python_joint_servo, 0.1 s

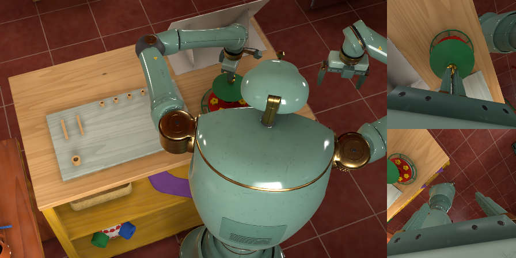R joints 123 57 -82 126 -110 133 -155, 339 -233 1170, 0 -1 -100, 0 -100 1, 110. L joints 101 29 -97 101 123 -101 0, 473 106 981, 1 0 -100, -97 23 -1, 5. Torso joints 324. Camera -683 128 2393, 54 5 -84, 12 -99 2
right.servo_j([2.148, 1.001, -1.426, 2.205, -1.912, 2.321, -2.706])
right.gripper.move(0.110)
left.servo_j([1.762, 0.511, -1.692, 1.766, 2.144, -1.764, -0.004])
left.gripper.move(0.005)
torso.move(0.324)

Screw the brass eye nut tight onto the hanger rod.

right.servo_j([2.150, 0.998, -1.427, 2.202, -1.912, 2.323, -2.707])
left.servo_j([1.686, 0.515, -1.628, 1.772, 2.112, -1.824, -0.415])
left.gripper.move(0.000)
